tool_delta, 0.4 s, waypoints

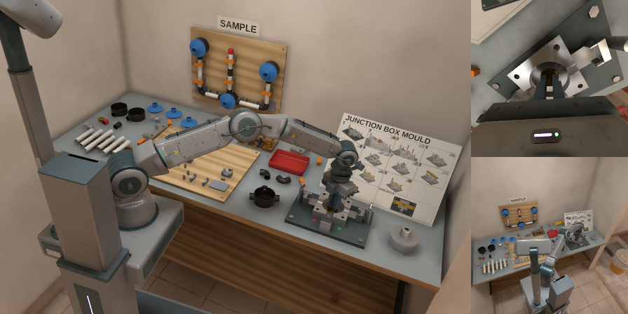R 387 971 1078, 0 100 -1, 57 -1 -82, 11. Base. Camera 1868, 2 58 81, 100 -4 0

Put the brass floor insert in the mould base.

R500500509500500500489
